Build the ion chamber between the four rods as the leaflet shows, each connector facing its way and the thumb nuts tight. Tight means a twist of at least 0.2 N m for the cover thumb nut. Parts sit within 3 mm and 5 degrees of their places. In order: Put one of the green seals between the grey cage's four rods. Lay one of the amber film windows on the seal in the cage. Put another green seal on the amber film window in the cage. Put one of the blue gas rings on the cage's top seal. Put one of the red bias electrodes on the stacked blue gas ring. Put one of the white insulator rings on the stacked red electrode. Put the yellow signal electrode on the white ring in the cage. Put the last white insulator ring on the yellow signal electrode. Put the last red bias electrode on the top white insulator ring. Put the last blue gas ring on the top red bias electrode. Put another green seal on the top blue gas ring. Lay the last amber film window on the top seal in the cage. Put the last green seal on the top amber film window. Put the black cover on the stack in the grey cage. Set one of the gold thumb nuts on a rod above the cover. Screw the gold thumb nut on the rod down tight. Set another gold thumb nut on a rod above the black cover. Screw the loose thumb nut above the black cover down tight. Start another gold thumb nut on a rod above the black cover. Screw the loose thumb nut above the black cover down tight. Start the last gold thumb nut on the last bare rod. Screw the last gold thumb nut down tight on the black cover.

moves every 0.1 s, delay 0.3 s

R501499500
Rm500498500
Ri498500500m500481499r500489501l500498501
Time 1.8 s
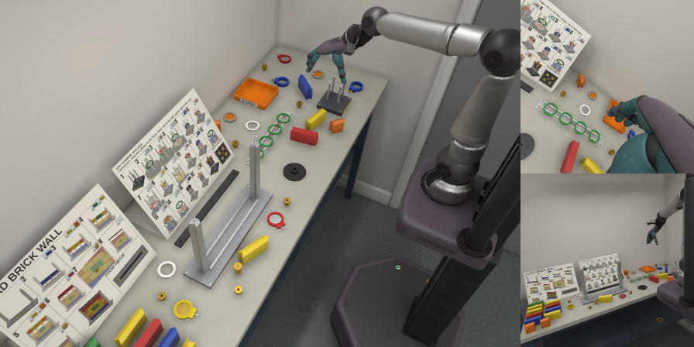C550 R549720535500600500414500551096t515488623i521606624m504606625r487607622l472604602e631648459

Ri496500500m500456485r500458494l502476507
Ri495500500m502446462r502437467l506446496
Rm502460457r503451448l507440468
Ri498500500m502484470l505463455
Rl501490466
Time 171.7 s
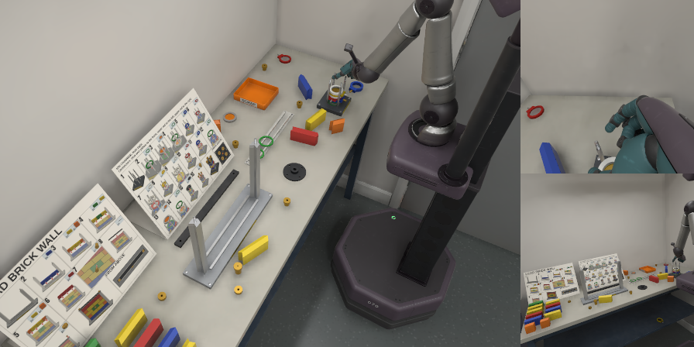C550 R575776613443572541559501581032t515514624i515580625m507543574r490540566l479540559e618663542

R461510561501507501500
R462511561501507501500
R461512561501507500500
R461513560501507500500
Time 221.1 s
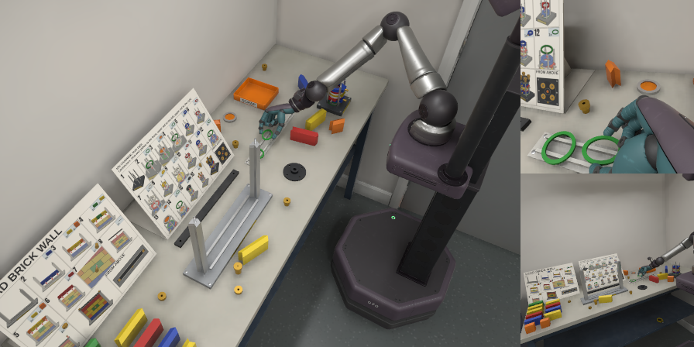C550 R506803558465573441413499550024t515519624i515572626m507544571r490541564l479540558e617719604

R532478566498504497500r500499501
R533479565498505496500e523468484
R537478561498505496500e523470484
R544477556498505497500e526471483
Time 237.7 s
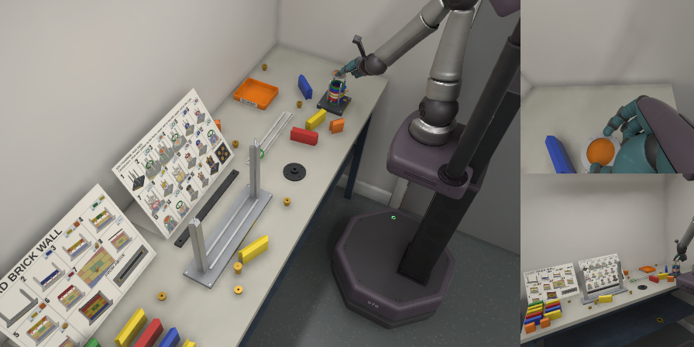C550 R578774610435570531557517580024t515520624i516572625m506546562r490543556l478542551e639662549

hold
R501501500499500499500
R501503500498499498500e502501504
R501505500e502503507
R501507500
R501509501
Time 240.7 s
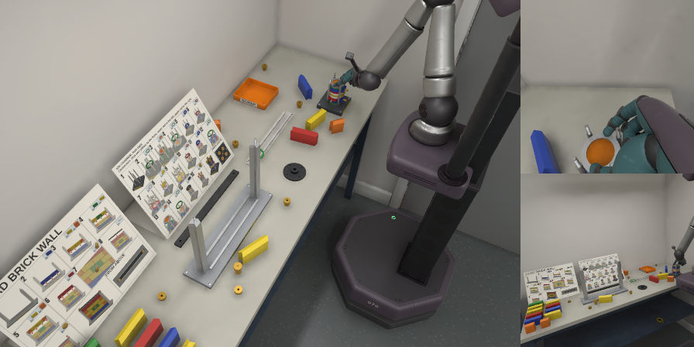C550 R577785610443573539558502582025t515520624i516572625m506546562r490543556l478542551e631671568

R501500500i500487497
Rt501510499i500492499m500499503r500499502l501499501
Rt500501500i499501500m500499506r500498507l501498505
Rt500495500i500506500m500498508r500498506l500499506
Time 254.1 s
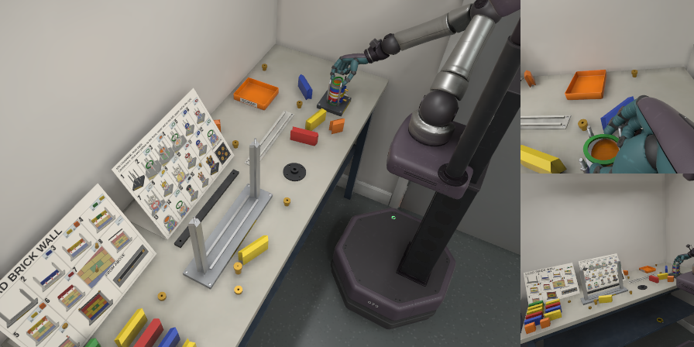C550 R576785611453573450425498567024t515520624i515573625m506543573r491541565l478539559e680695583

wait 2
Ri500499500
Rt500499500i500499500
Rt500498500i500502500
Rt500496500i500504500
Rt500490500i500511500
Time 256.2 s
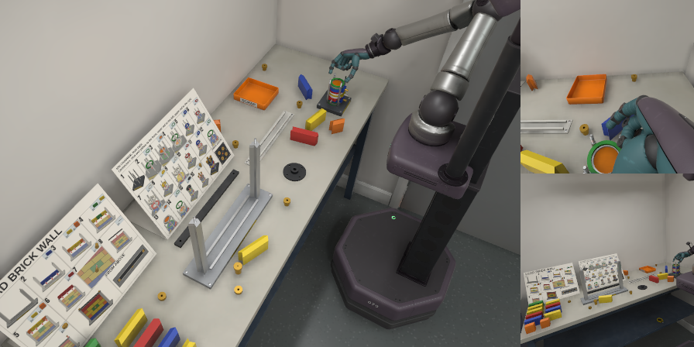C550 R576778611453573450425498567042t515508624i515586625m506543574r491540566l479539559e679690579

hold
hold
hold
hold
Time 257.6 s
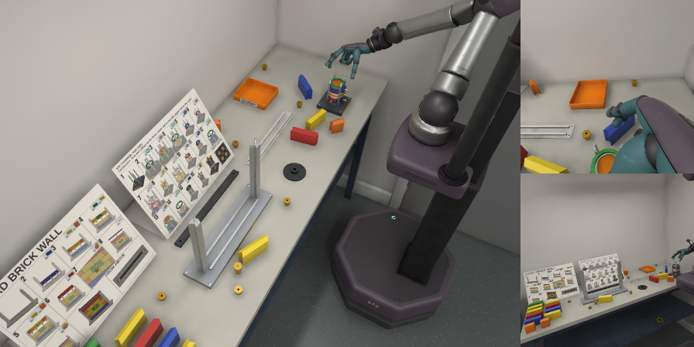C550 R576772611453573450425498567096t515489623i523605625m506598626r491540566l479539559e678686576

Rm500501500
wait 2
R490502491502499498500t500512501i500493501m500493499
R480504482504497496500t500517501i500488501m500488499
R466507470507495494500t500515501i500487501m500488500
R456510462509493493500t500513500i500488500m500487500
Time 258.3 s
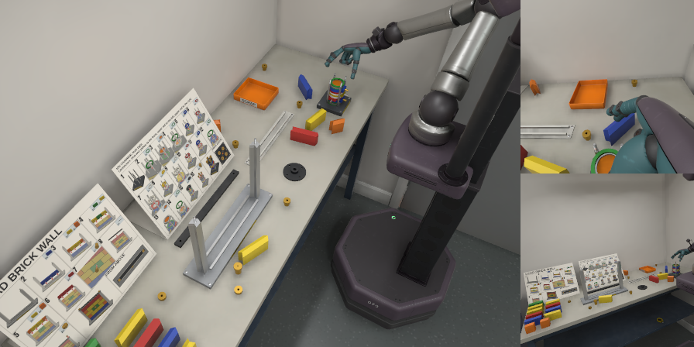C550 R576772611453573450425498567096t515488623i523606624m507606626r491540566l479539559e678686576

R450512455510492492500t500514500i500489500m500487500
R447513451511492492500t500513500i500489500m500488500
R447513447511492492500t500505500i501489500m500488500
R448513444512491492500t500502500i500495500m500495500
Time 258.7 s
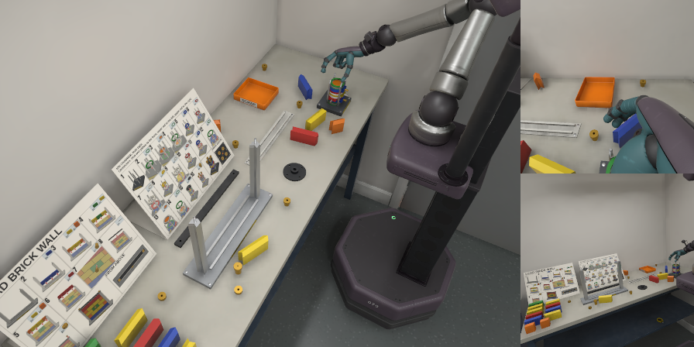C550 R568775604459578452422498563070t515507624i523590626m506592625r491540566l479539559e672684577

R451513441512491492500t500502500i500495500m500495500
R455514438513491493500i500498500m500499500
R459514435513491493500t501506499i500496499m500497499r499501498l500500498
R463514433513491494500t500501500i500498500m500499500r499500500l500499500
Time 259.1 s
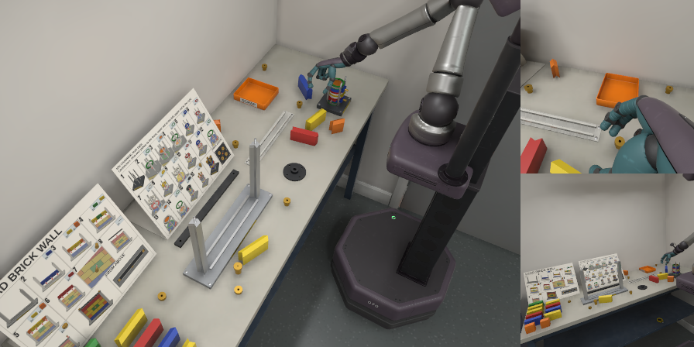C550 R552779589471586458417499556045t515517624i524577626m506577625r491540566l479539559e655679579

R469514431513491494500t500505500i500496500m500497500r500500499l500500499
R475513429514491494500t500498501i500501501m500500501r500500501l500500501
R482513427514491494500t500498500i500501500e443484440
R487513426514491495500e449487436
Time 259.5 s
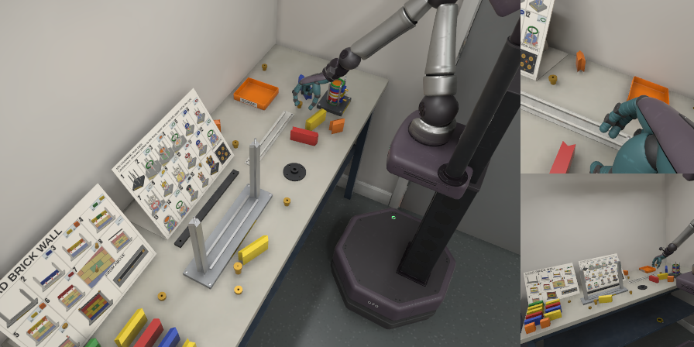C550 R538784571482593467412499547038t515521624i524574625m506575624r490540565l479539559e634674573

R492514426513491495500e456491436
R495515426513491495500e460495436
R497516429513491496500
R498518434513492496500
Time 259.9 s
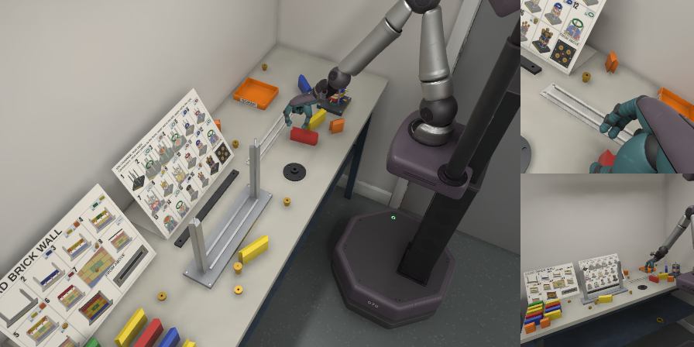C550 R531789549491597479408500538039t515520624i524574626m506574625r490540566l479539559e615669557

R499520446511493497500
R500520459509494497500
R501515475
hold
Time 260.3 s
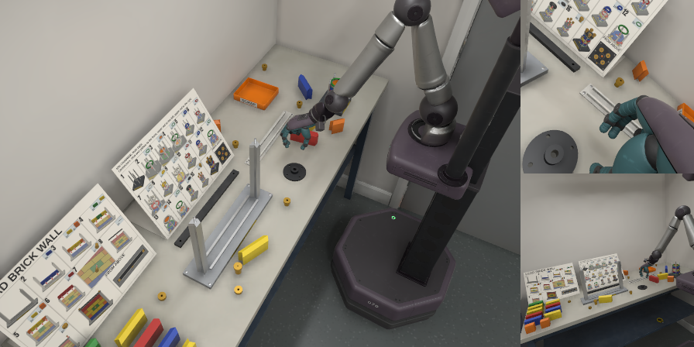C550 R529794528497600492404500530040t515520624i524574625m506574625r490540566l479539559e603668539

hold
hold
hold
hold
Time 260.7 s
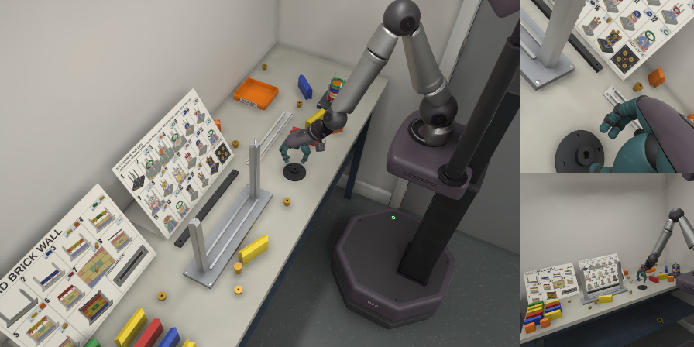C550 R529800518500600500403500525040t515520624i524574625m506574625r490540566l479539559e595671533

hold
hold
R502499501
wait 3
R502507501
R502516501
R503523500
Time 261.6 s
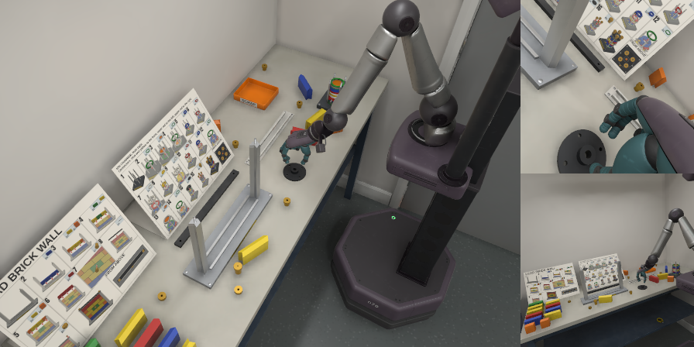C550 R529800518500600500403500525040t515520624i524574625m506574625r490540566l479539559e595671533

R502526500
R502524500
R502520500
R502513500
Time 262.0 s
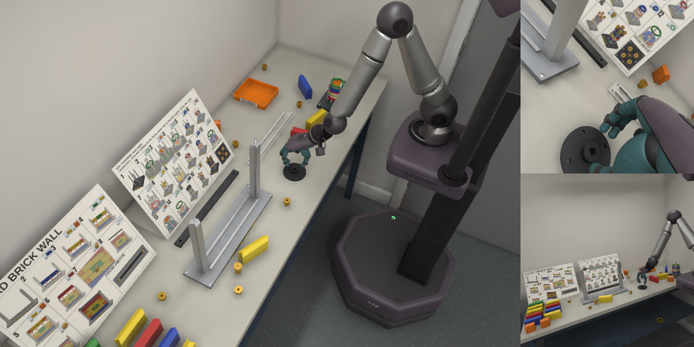C550 R529805518500600500403500525040t515520624i524574625m506574625r490540566l479539559e592674535

R501506500500500501500
R501502500
Rt500505500i500495500m500495500
hold
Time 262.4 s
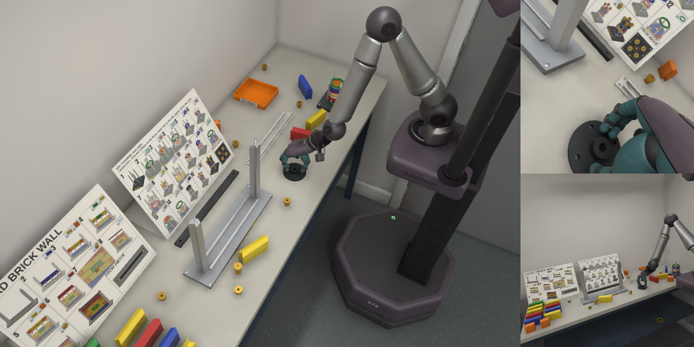C550 R529811518500600500403500525040t515520624i524574625m506574625r490540566l479539559e586679537

Ri500495500m500495500
Rt500504500i500495500m500495500
Ri500495500m500495500
Rt500504500i500495500m500495500
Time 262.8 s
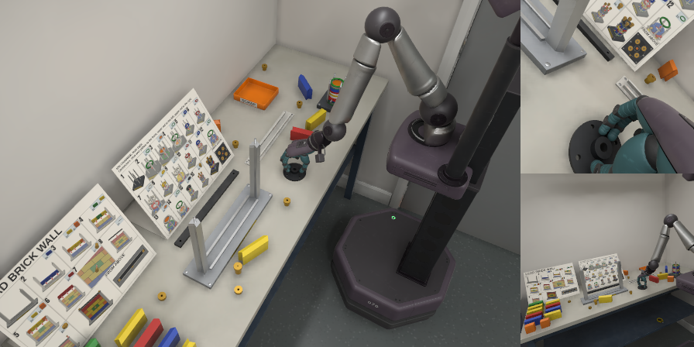C550 R529811518500600500403500524032t515523624i524570625m506570625r490540566l479539559e585680538

Rt500504500i500495500m500495500
Rt500504500i500499500m500494500
Rt500504499i500497499m500498499
Rt501513497i499493498m500495497r500500498l500500498
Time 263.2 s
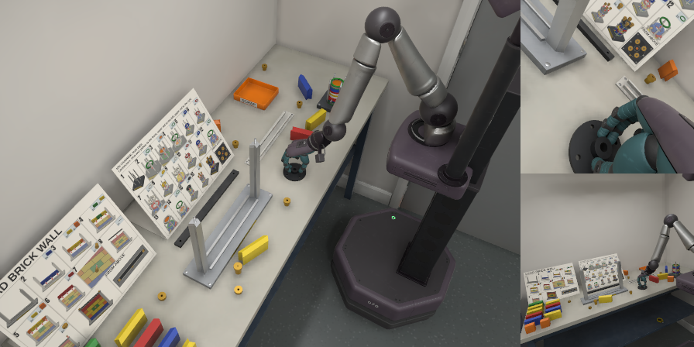C550 R529811518500600500403500525024t515526624i524565626m506564626r490540566l479539559e585680538

Rt502520493i498490496m499491495r500500497l501500497
Rt502521493i498489496r500500497
Rt502521493i498488496m499489496r500500497l501501497
Rr500500497
Rr500500497l500500498
Rt502515496i499491498m500493497r500500497l500500498
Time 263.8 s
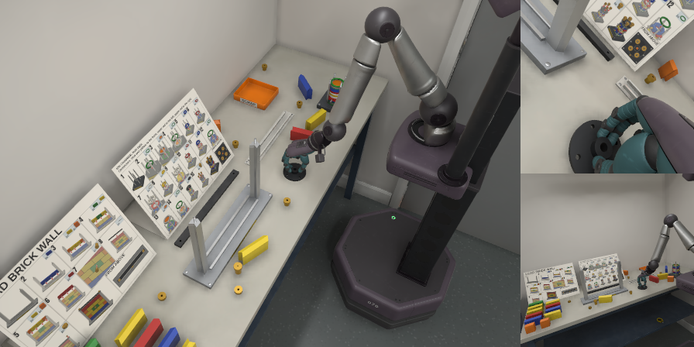C550 R529811518500600500403500524020t515529624i524563625m506563625r490540563l479539557e585680538

Rl500500498
Rr500501497l500501498
Rl500501498
R502498500
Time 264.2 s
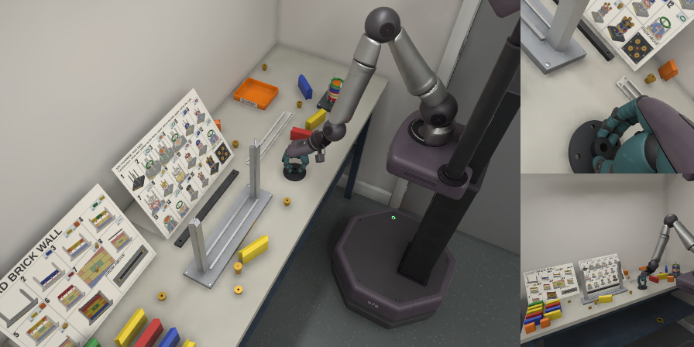C550 R529811518500600500403500524020t515528624i524563625m506562625r490540560l479540554e585680538

R502488500r500501499l500501499
R502475502
R505460510500499500500
R510451520500498500500m500494498r499502499
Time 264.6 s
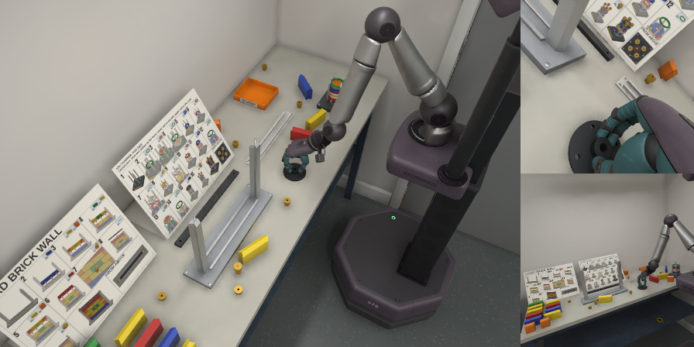C550 R529811518500600500403500525020t515528624i524563626m506562625r490541557l478541552e585680538

R517449533500494500500t501518495i498490497m500493497
R522451543500491500500t502520494m500492497
R523459546500488500500t502522493i498488496m500491496
R523467545500487500500t502521493
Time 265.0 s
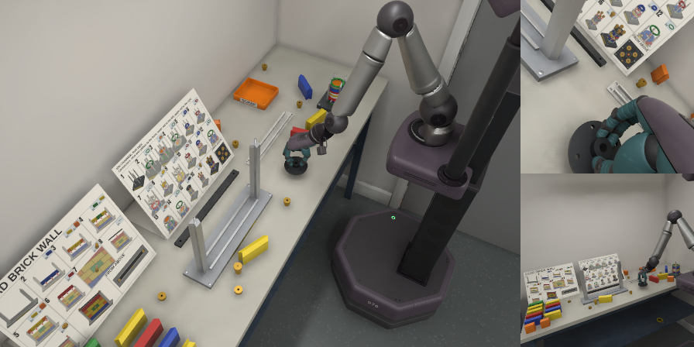C550 R530802520500600500403500524020t515528624i524563626m506562625r490542556l478542551e594672535

R522474543500486500500
R522478541500487500500
R521480541500489500500
R521481540500490500500e537498521
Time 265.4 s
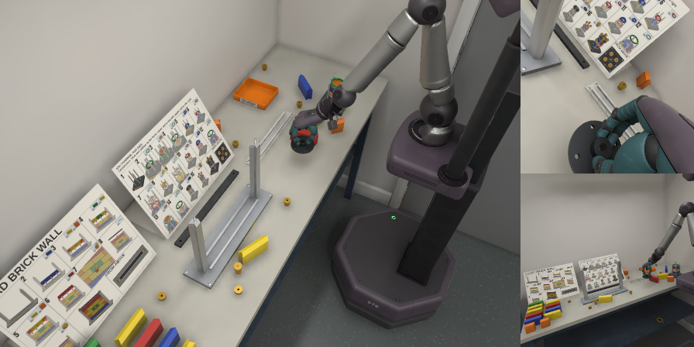C550 R536788533499600500401499513019t515528624i524563626m506562625r490543556l478542551e613663537

R523481545500492500500
R526480552500494500500
R529480560500498500500
R531480564500504500500
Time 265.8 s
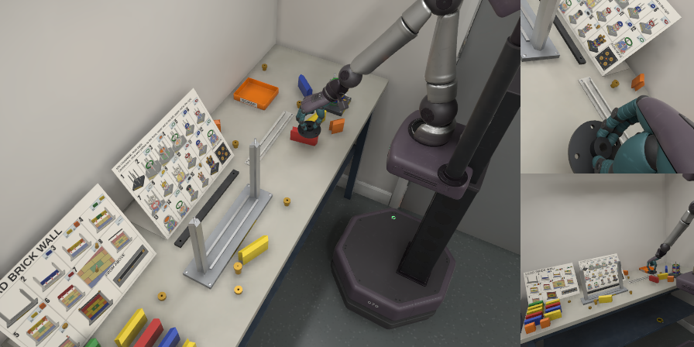C550 R543782545500600500400500500019t515529624i524563626m507562625r490543556l478542551e626662545

R533483566500511500500
R533486565500517500500
R532489564500521500500
R531491562500524500500
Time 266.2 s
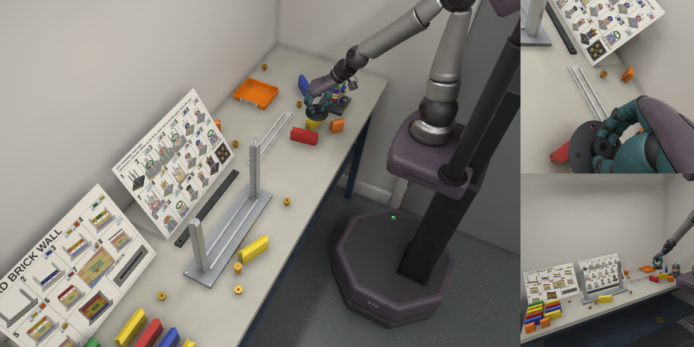C550 R551776562500600500400500496019t515529624i524563626m507562625r490543556l478542551e637661546

R531493561500525500500
R531495562500526500500
R531497561500524500500
R530500558500520499500
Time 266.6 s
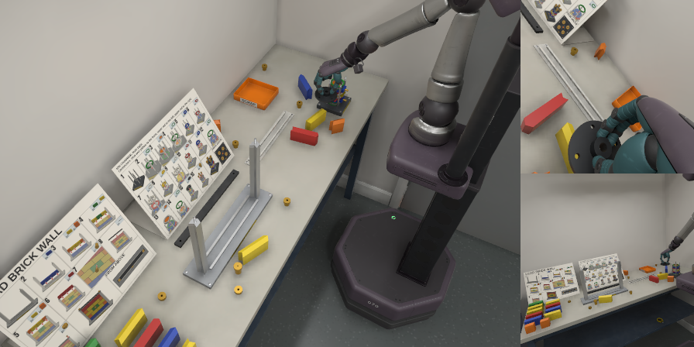C550 R561772582499600500401499516019t515529624i524563626m507562625r490543556l478542551e641660543

R525505550500515499500
R520509539501510499500
R513509525
R508506514
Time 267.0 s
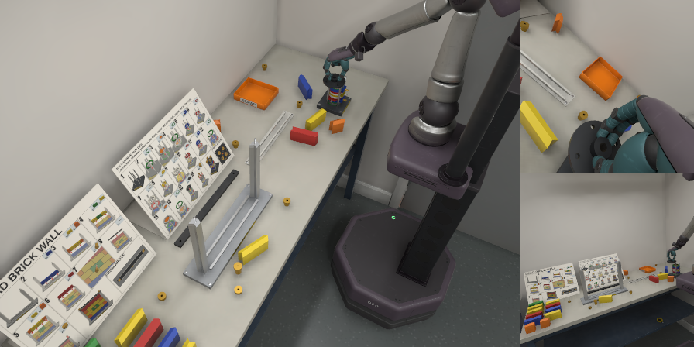C550 R570771600499600500409499541019t515529624i524563626m507562625r490543556l478542551e641661545

hold
hold
hold
hold
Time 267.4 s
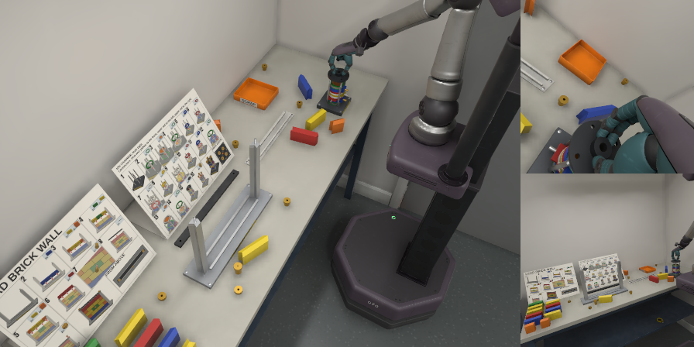C550 R575774611500600500413500548019t515529624i524563626m507562625r490543556l478542551e642662550

hold
hold
R500499498
hold
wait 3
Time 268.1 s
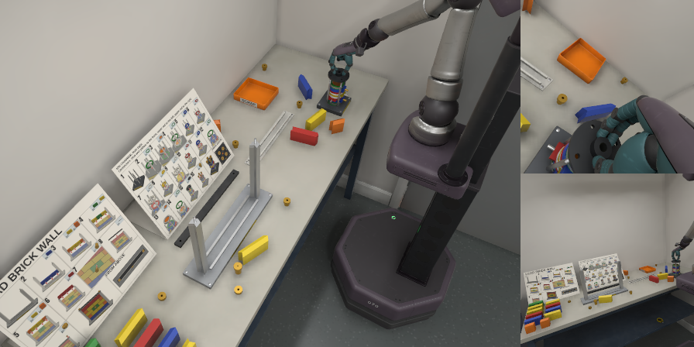C550 R576774611500600500413500549019t515529624i524563626m507562625r490543556l478542551e642662550

R501501500499498501500
R501503500498497502500
R501505500498496503500
R502505500498496502500
R501504499499497502500
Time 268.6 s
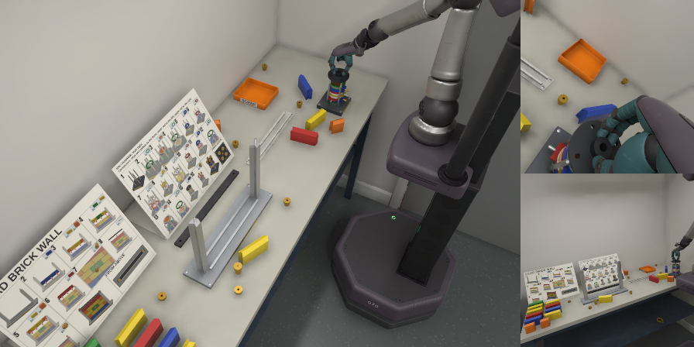C550 R575774611500600500412500548019t515529624i524563626m507562625r490543556l478542551e642662551

R501503500
R501504499
R501505500
hold
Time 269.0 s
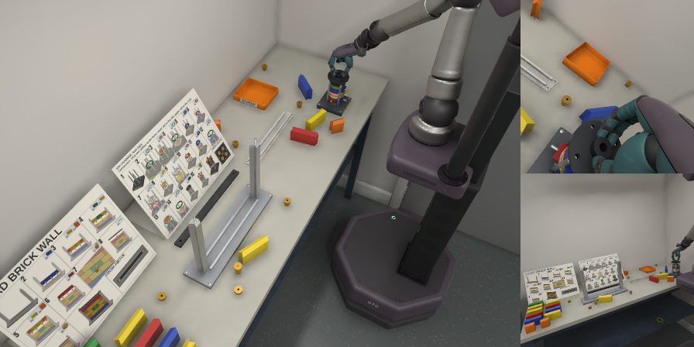C550 R575776611498600498410499544019t515529624i524563626m507562625r490543556l478542551e644664554

hold
hold
R501500499
hold
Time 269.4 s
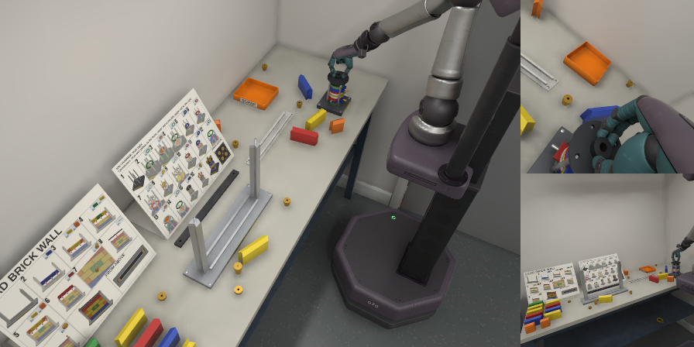C550 R576778611497600498410498544019t515529624i524563626m507562625r490543556l478542551e645664556

hold
R500503499
R500507499
R500510499
R501511499t502516496i498490497m499493498
R501508499t500505499i499497499m500498499
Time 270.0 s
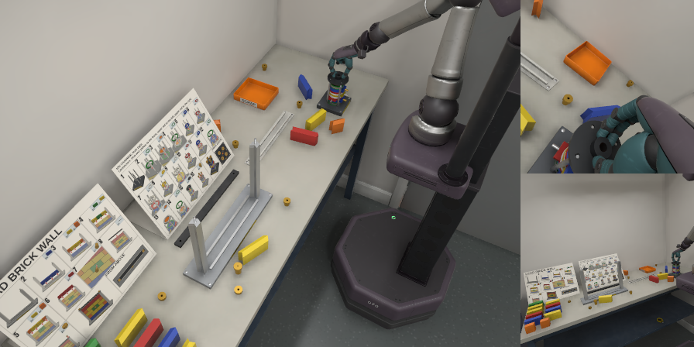C550 R576778611497600498410498544019t515529624i524563626m507562625r490543556l478542551e645665557

Rt500499500i500501500m500501500
Rt500497500i500503500m500503500
Rt500496500i500505500m500505500
Rt500492500i500510500m500510500r500498504l501498502
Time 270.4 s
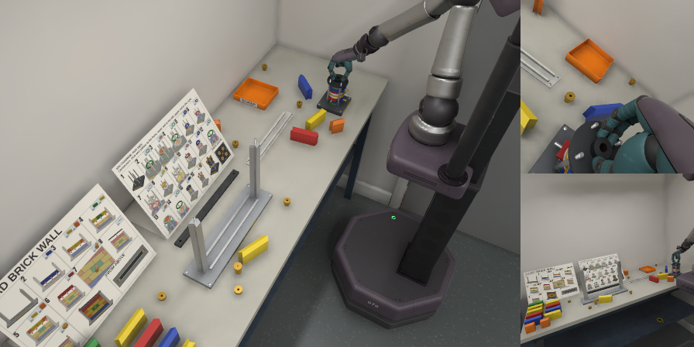C550 R576782611497600498410498544021t515527624i523564626m506563625r490543556l478542551e646666560

Rt500492500i500507500m500507500r500499503l500499503
Rt500492500i500503500r500498507l501498506
R500498500r500500504
R500489500r500500504l500500502
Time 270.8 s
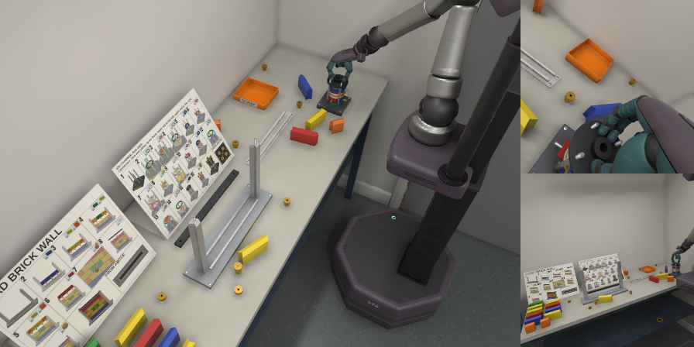C550 R576782611497600498410498544034t515523624i524572626m506571625r490542558l478541552e646666560

R499478501r500500502l500500502
R491472507499504500500t500504500r500500502
R480473514499509500500
R465482525498514501500t500504500r500499501l501500501
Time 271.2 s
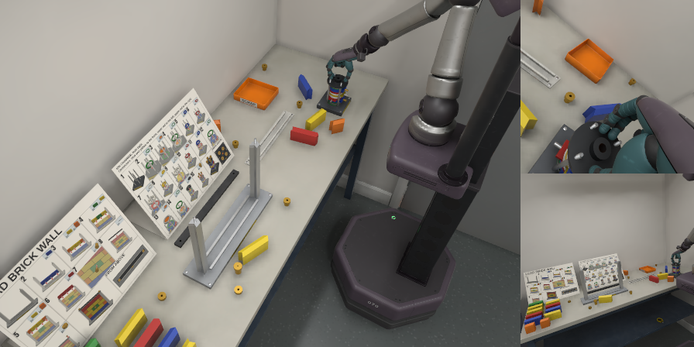C550 R575780611497600498410498544041t515517624i524573626m506572625r490541563l478540557e646666560

R454493534497519502500r500499501
R447502539497521502500
R444508541497523502500
R443510541498523502500
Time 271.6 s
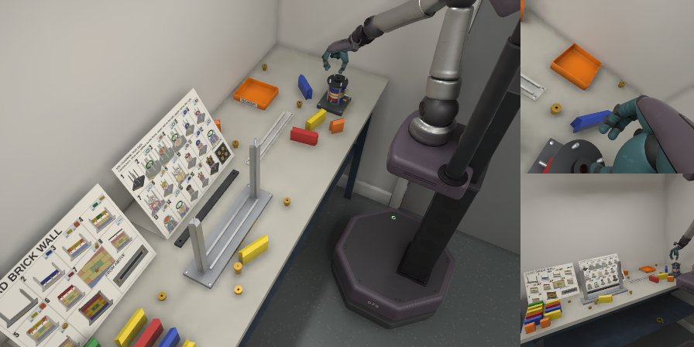C550 R569773616497600497415499552037t515520624i524573626m506572625r490541565l479539559e640664555

R443512541498523503500
R443513541499523503500
R444514541499523503500
R444515541499523503500
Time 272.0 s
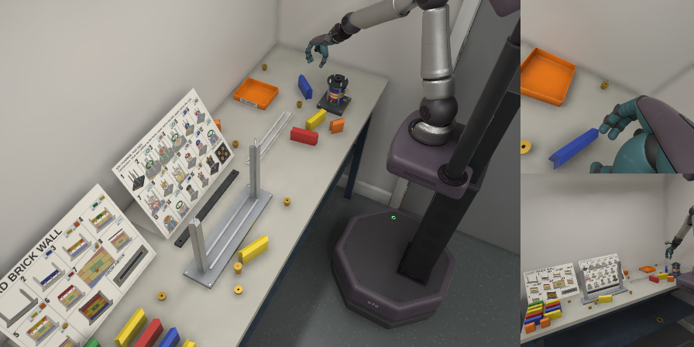C550 R552776629493600494430500571037t515521624i524573626m506572625r490540566l479539559e623668560

R444515541499523503500
R445517541499524504500
R446519542499524504500
R448522543499524504500
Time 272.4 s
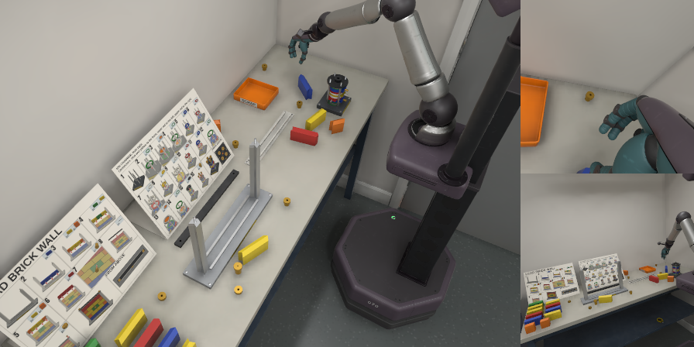C550 R535780642489599493449500586037t515521624i524573626m506572625r490540566l479539559e601678562

R451525543499523504500
R458529541500521504500
R465531537500519503500
R476530530500516503500
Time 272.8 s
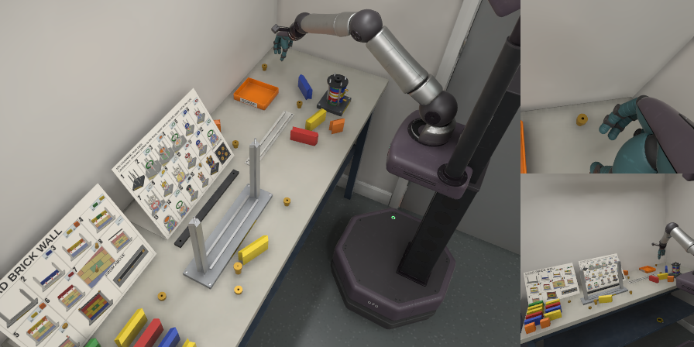C550 R518786656484599495473500596037t515521624i524573626m506572625r490540566l479539559e580696563

R486527523500513502500
R493519514500509502500
hold
hold
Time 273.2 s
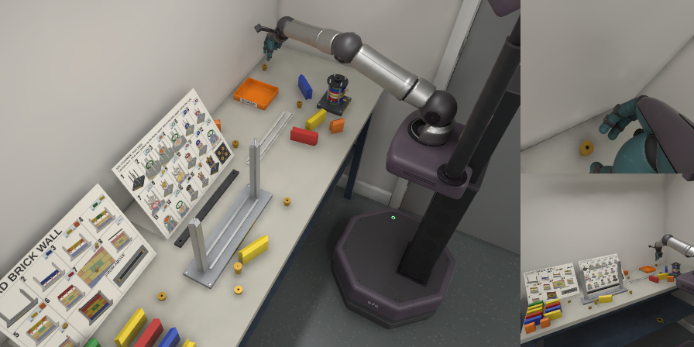C550 R507795668480598498492501600037t515521624i524573626m506572625r490540566l479539559e570719569

hold
hold
hold
hold
